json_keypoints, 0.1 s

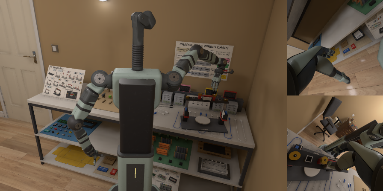R 305 -583 1078, 1 0 -100, -81 59 -1, 21, tips 13 23 104, 20 57 105, 5 58 105, -8 34 55. L 167 303 528, 1 -2 -100, -100 0 -1, 81, tips 13 10 103, 18 -89 104, 3 -90 105, -11 -90 102. Base. Camera -1072 6 1620, 91 -4 -40, -3 -100 3
{"right": {"points": [303.4, -582.5, 1197.8, 321.3, -594.9, 1078.0, 287.8, -570.7, 1077.6], "thumb": [13.2, 23.1, 103.7], "index": [19.8, 56.6, 104.9], "middle": [5.1, 57.5, 104.7], "ring": [-8.0, 33.8, 54.5]}, "left": {"points": [165.9, 305.0, 647.7, 116.9, 303.2, 527.1, 217.5, 302.9, 528.2], "thumb": [12.6, 10.3, 103.3], "index": [17.7, -89.0, 104.3], "middle": [3.4, -89.5, 105.3], "ring": [-10.5, -90.1, 102.1]}, "base": [0.0, 0.0, 0.000]}

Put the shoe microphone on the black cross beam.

{"right": {"points": [304.0, -582.6, 1211.1, 324.2, -596.6, 1091.2, 285.7, -568.8, 1090.9], "thumb": [12.8, 19.2, 104.3], "index": [20.1, 59.4, 105.2], "middle": [5.1, 59.9, 105.0], "ring": [-8.0, 33.7, 56.0]}, "left": {"points": [166.0, 304.9, 647.6, 117.0, 303.2, 527.1, 217.6, 302.9, 528.2]}, "base": [0.0, 0.1, 0.001]}
